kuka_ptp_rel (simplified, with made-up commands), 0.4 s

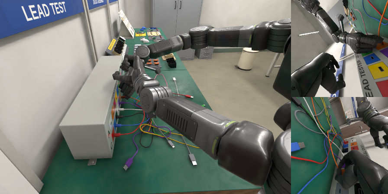R joints 83 48 -87 66 135 -46 -106, 644 -251 33, 51 15 -85, -1 98 17, 0, tips 18 38 106, 19 49 107, 7 45 63, -10 43 56, -22 42 51. L joints 88 8 -95 67 -107 -18 111, 655 -186 207, 89 -46 2, 45 86 -22, 10, tips 18 -29 106, 17 -65 108, 6 -43 74, -10 -41 66, -22 -39 60. Torso joints 221. Base. Camera 572 330 431, -3 -83 -56, -100 5 -2

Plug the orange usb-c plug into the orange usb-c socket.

R: PTP_REL {A1 1.07, A2 0.63, A3 -1.72, A4 2.83, A5 -3.84, A6 3.74, A7 1.41}
R: SET_thumb({thumb_x 2.9, thumb_y 10.6, thumb_z -13.0})
R: SET_index({index_x 2.7, index_y -8.2, index_z -12.5})
L: GRIP(9.4)
